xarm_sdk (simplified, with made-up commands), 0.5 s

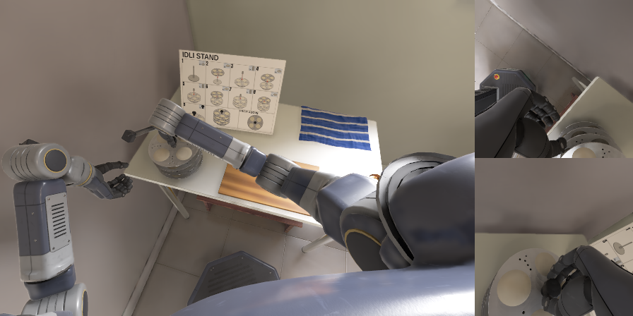R 573 60 153, 0 0 -100, 98 18 0, 24, tips 14 27 124, 21 65 126, 4 67 126, -12 60 121, -28 62 110. L 476 207 181, 56 -56 -61, 38 -48 79, 27, tips 15 -26 125, 21 -68 125, 4 -67 125, -12 -68 122, -28 -70 109. Base. Camera 99 -21 710, 50 -17 -85, -32 -95 0
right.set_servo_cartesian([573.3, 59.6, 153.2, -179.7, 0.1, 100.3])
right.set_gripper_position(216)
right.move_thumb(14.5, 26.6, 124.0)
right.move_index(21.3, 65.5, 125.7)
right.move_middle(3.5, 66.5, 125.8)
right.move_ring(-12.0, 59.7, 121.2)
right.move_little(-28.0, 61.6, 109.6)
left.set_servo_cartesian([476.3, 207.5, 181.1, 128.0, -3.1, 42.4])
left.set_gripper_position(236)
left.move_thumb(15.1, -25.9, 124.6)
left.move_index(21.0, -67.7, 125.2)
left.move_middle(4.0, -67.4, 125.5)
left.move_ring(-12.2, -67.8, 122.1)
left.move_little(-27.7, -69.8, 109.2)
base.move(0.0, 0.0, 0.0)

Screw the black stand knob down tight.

right.set_servo_cartesian([575.9, 60.6, 153.4, -180.0, 0.0, 43.0])
right.set_gripper_position(92)
right.move_thumb(15.1, 29.0, 123.4)
right.move_index(21.6, 64.1, 125.2)
right.move_middle(3.7, 66.0, 125.2)
right.move_ring(-12.0, 59.9, 121.2)
right.move_little(-27.9, 62.0, 109.6)
left.set_servo_cartesian([476.2, 207.8, 181.2, 128.0, -3.1, 42.4])
left.set_gripper_position(232)
left.move_thumb(15.2, -26.1, 124.6)
left.move_index(21.2, -67.0, 125.1)
left.move_middle(4.0, -66.7, 125.1)
left.move_ring(-12.3, -66.9, 121.3)
left.move_little(-27.7, -69.4, 109.3)
base.move(0.0, -0.1, 0.0)
